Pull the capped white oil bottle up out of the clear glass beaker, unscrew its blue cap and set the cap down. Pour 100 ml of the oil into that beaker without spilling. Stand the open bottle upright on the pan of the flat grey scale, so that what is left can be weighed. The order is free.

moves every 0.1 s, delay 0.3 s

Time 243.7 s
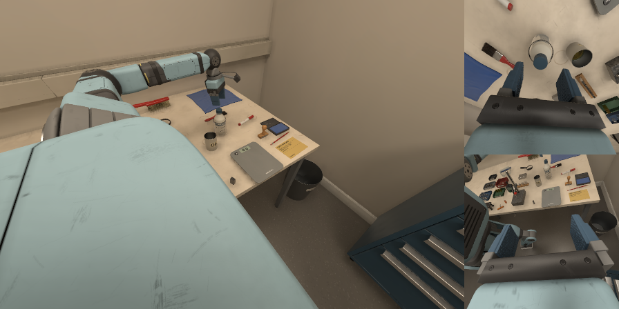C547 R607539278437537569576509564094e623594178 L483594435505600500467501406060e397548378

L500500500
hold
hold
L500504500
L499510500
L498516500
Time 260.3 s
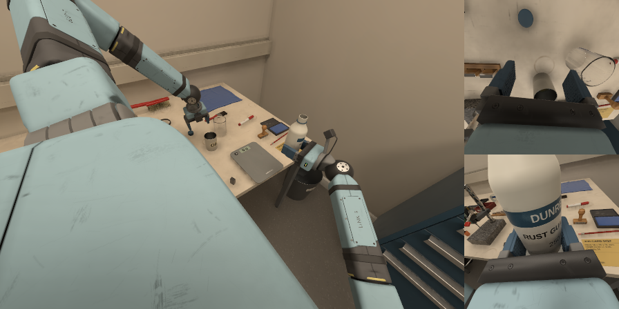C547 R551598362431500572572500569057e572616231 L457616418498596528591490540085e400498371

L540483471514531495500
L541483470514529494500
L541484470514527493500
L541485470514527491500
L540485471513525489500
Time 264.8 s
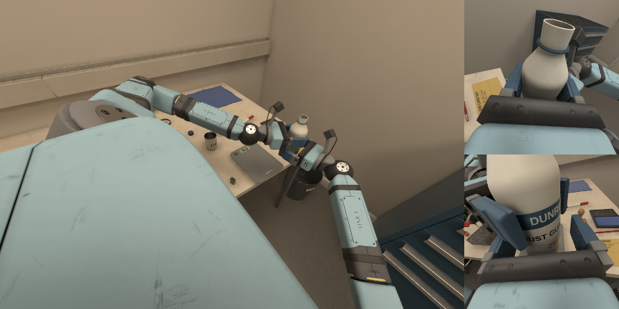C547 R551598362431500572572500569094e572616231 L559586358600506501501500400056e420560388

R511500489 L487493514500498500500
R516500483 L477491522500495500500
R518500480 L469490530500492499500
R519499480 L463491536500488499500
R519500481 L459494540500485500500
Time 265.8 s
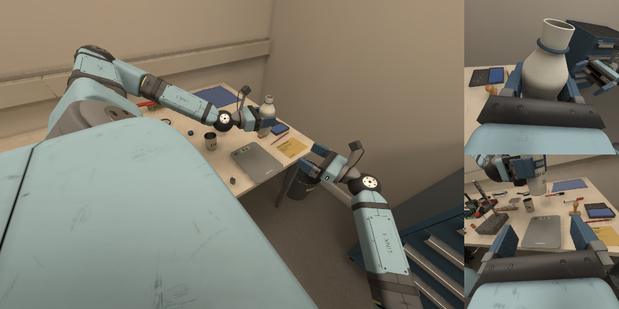C547 R564598347431500572572500569094e580620218 L530580386595505531531500405056e398533378

L456505540505485505500
L456506540508485509500
L455508539511485512500
L455510540512485515500
L455511540512485517500
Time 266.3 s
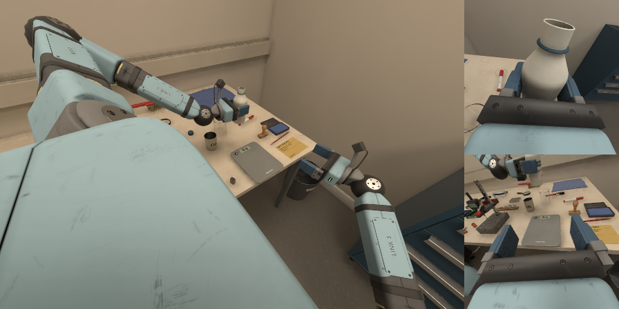C547 R565598347431500572572500569094e581620217 L509582406583507555555507417056e390521371

L455512539512485518500
L456514538511486519500
L456517537509487520500
L457518536508489519500
L461519532507492516500
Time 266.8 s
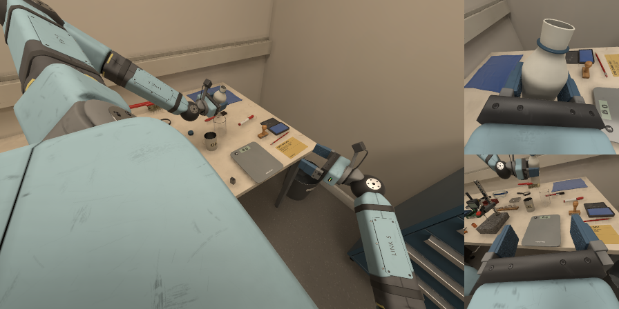C547 R565598347431500572572500569094e581620218 L484588427561514578567543440056e388512367

L468519527504494512500
L477515520502496507500
L485510512
L493504505
hold
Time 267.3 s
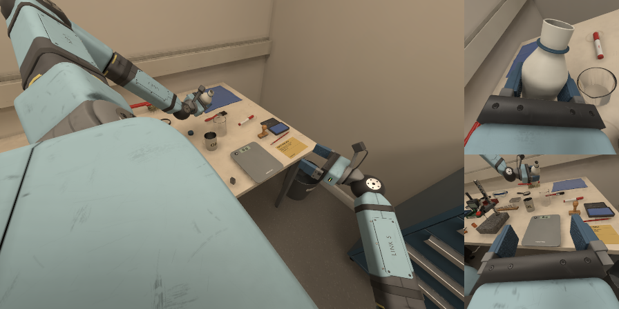C547 R565598347431500572572500569094e581620217 L462598446543518588559569457056e391511369

hold
L500501499500500501500
L500504500501500502500
L500507500502500504500
L501513499502500507500
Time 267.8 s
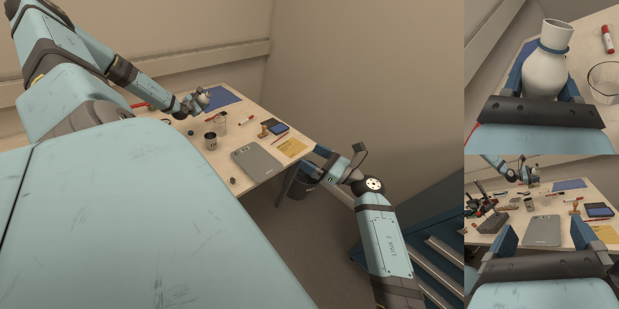C547 R565598347431500572572500569094e581620217 L460599447542519589559569457056e391512369

L502517499503500510500
L503519499504500512500
L503519499504500512500
L502516499504500512500
L502514499504500513500
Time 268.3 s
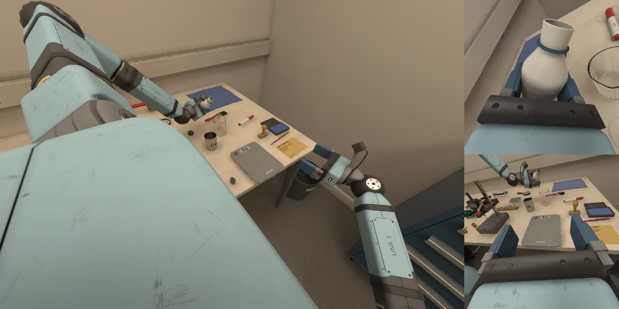C547 R565598347431500572572500569094e581620217 L461606447540520589549578461056e393515372

L502510499504500512500
L501505499504500511500
L500502500504500510500
L500501500503500508500
L499499500502500507500
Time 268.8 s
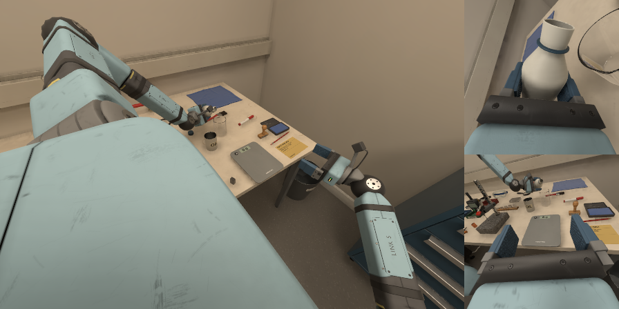C547 R565598347431500572572500569094e581620217 L462614447535522591529590467056e395522375

L499498500502500507500
L499497500503500506500
L500497500503500506500
L500498500502500506500
L500498499502500506500
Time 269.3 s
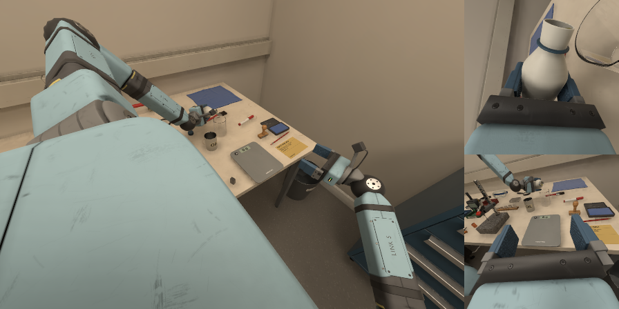C547 R565598347431500572572500569094e581620217 L462614447532522592515595472056e396523376

L500497499502500506500
L500496500502500505500
L500497500502500505500
L500497500502500505500
L500497500501500505500e497501498
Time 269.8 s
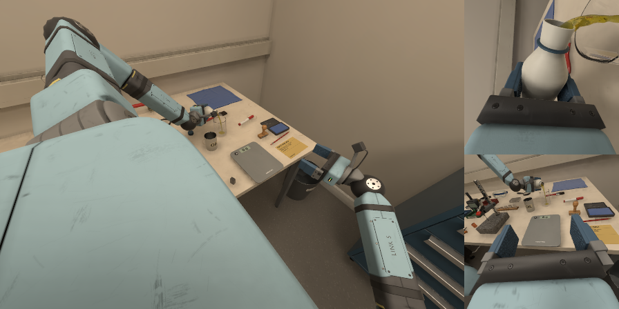C547 R565598347431500572572500569094e581620217 L462613447529522593504597476056e396522376

L500497500501500504500
L500497499502500503500
L500498500501500503500
hold
L500499500500500501500
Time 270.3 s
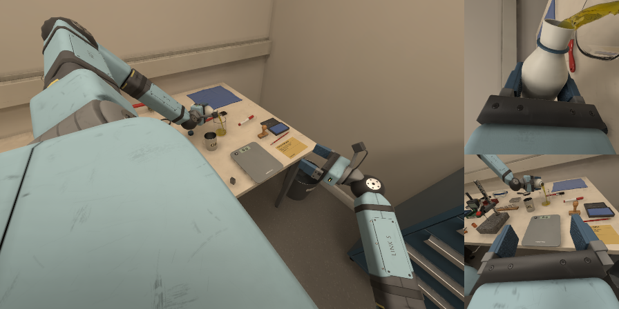C547 R565598347431500572572500569094e581620218 L462612447528521594496598479056e395522375

hold
hold
hold
hold
hold
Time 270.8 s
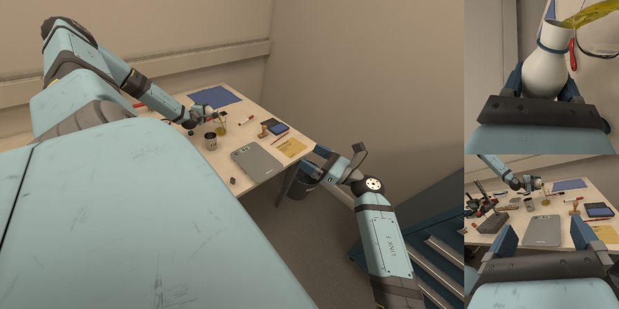C547 R565598347431500572572500569094e581620217 L462611447527522594493598480056e395522375

hold
hold
hold
hold
hold
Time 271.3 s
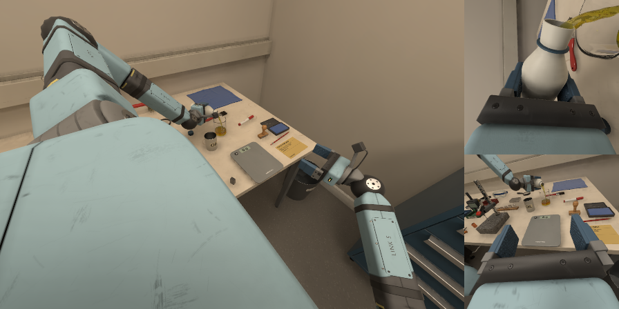C547 R565598347431500572572500569094e581620217 L462611447527521594493598480056e395522375

hold
hold
hold
hold
hold
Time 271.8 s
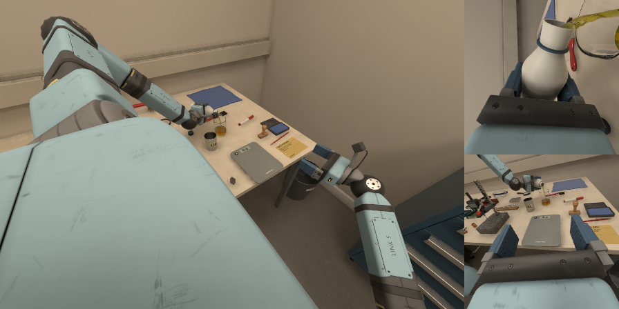C547 R565598347431500572572500569094e581620217 L462611447527521594493598480056e395522375

hold
L500500500500500499500
L500501500499500496500
L500503500498500493500
L500505500496500489500
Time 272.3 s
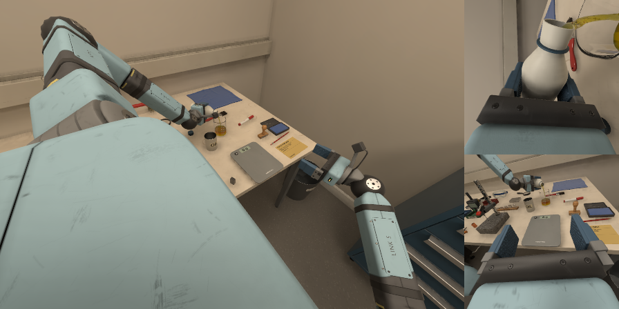C547 R565598347431500572572500569094e581620217 L462611447527521594493598480056e395522375

L500506499495500486500
L500506499495500486500
L501504499495500486500
L501498500494500484500
L500493500494500482500
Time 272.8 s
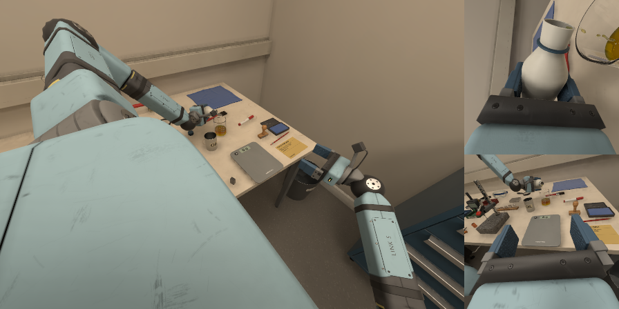C547 R565598347431500572572500569094e581620217 L462614447532522592514595473056e395523376

L498487500494500483500
L497482501495500485500
L497479501496500486500
L497479500496500487500
L497482501497500490500
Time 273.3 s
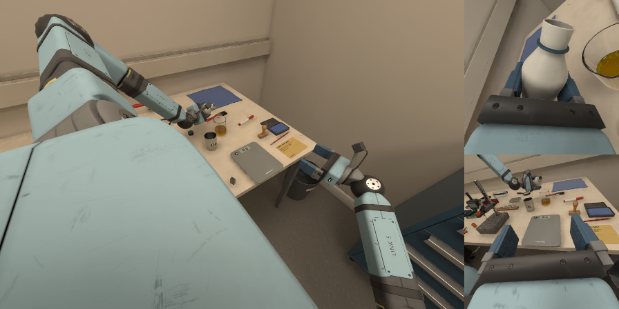C547 R565598347431500572572500569094e581620217 L462610447538521590541584463056e394521374

L498485501497500493500
L499489500498500495500
L499492500499500496500
hold
hold
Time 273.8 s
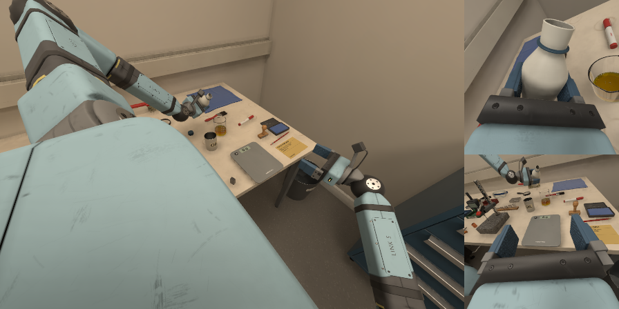C547 R565598347431500572572500569094e581620217 L460601447542519589556571458056e391513370

hold
L506496495499500498500
L513492488497501495500
L523491478494503491500
L532491470491506487500
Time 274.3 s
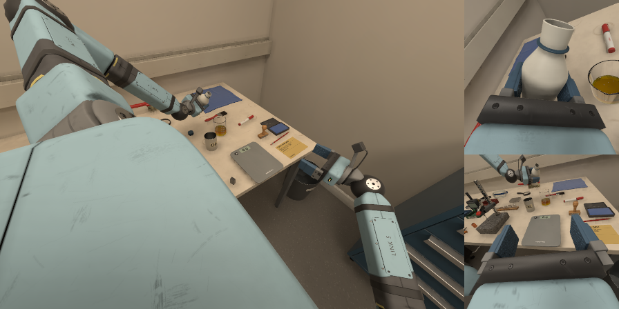C547 R565598347431500572572500569094e581620217 L460599447543519589558569457056e390512369

L539494465489510486500
L543497461487514485500
L544500459486517485500
L544502458487518486500
L544504458489518486500
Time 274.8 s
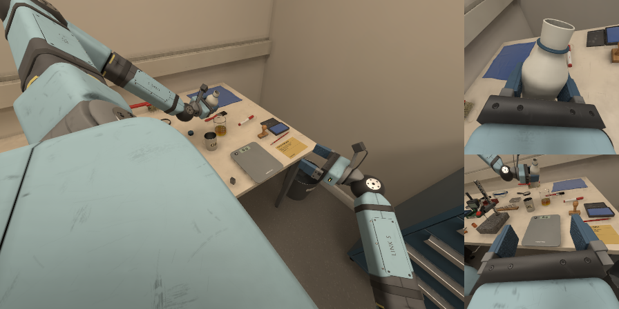C547 R565598347431500572572500569094e581620218 L477595432557522579565547440056e389511368

L544506458490518486500
L543508458491519487500
L543509458492520487500
L542511458494520488500
L541513458496521491500
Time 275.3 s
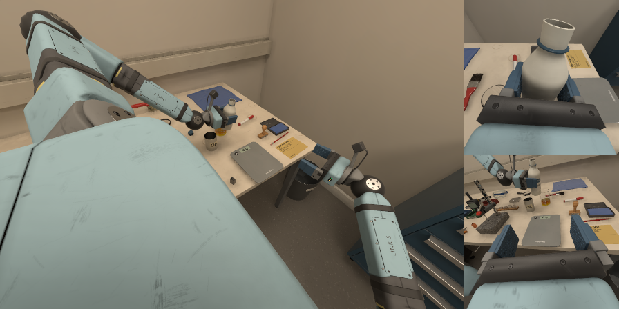C547 R565598347431500572572500569094e581620217 L501597408585518550548514414056e390519371

L540515459497522495500
L538518460499523498500
L535521463500522499500
L530523468500519500500
L519525479500513501500
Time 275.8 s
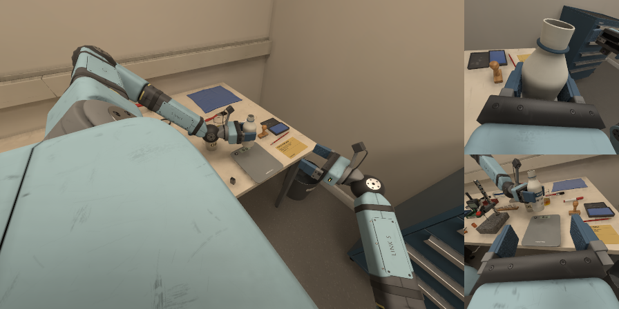C547 R565598347431500572572500569094e581620217 L524604385599506512512500401056e399537379

L509525489500507501500
L503520496
L501515499e508506503
L500511500e506504502
L500507500
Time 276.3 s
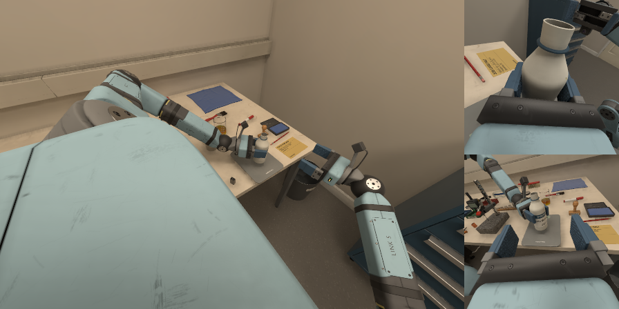C547 R565598347431500572572500569094e581620217 L535618373599506486486500401056e410555384

hold
hold
hold
L500502501500500500532
hold
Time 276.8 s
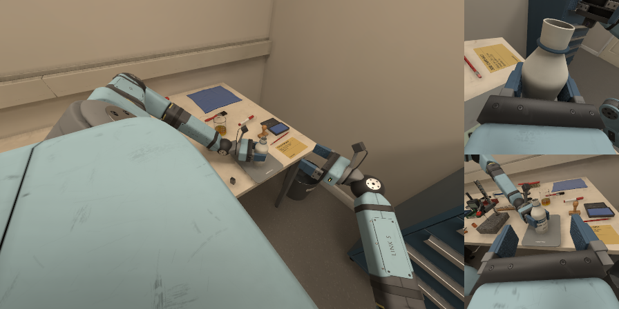C547 R565598347431500572572500569094e581620218 L536621373599505486486500401056e412557385

L500501500
hold
L499500500
L492500501
L484499502
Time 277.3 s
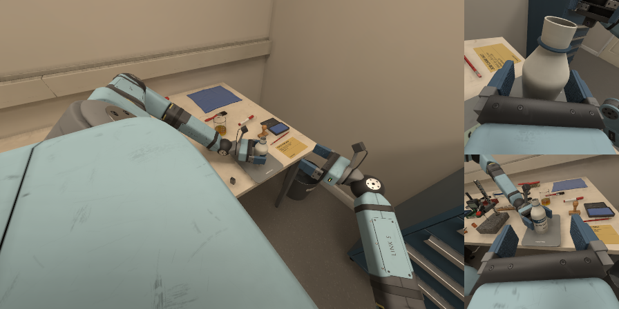C547 R565598347431500572572500569094e581620217 L535622373599505486486500401088e412557385

L476498503
L471497504
L469491505
L470483504
L475474503
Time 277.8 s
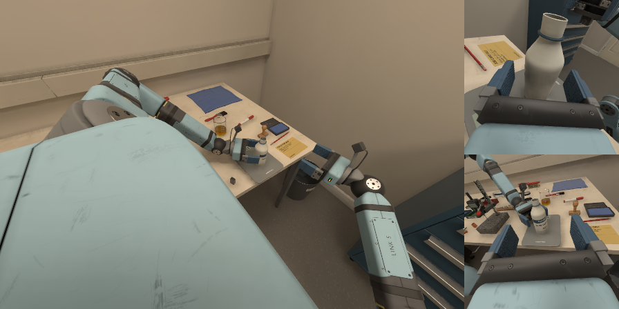C547 R565598347431500572572500569094e581620218 L527621374599506487487500401088e408553384

L480468502
L484466502
L487467502
L492474502
L495482501
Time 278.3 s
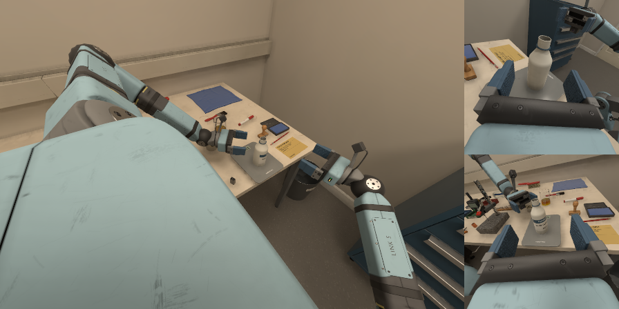C547 R565598347431500572572500569094e581620218 L513608376599506487487500401088e398536379

L498491500
hold
hold
L500500501
hold
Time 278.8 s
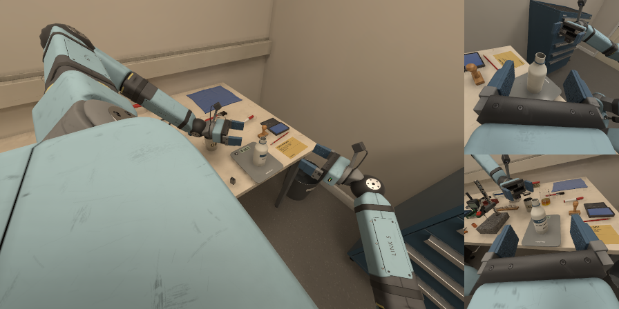C547 R565598347431500572572500569094e581620218 L509598376599506486486500401088e393525374

hold
hold
hold
hold
hold
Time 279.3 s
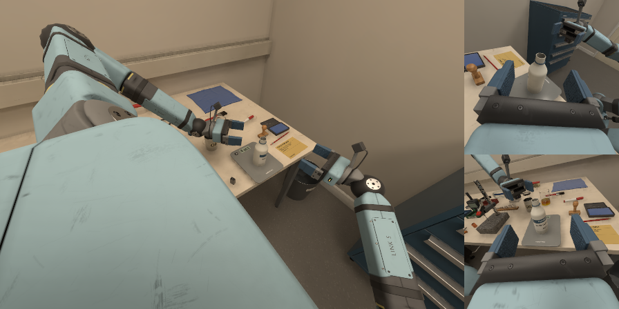C547 R565598347431500572572500569094e581620218 L509598377599505486486500401088e393525374

hold
hold
hold
hold
hold
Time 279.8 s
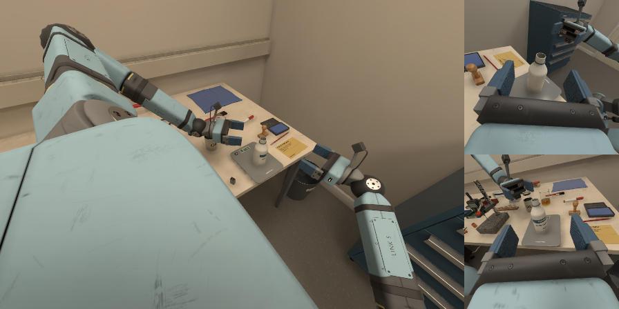C547 R565598347431500572572500569094e581620217 L509598377599505486486500401088e393525374

hold
hold
hold
hold
hold
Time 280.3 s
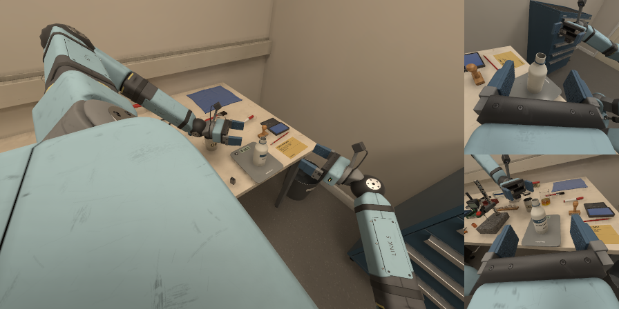C547 R565598347431500572572500569094e581620218 L509598377599505486486500401088e393525374

done
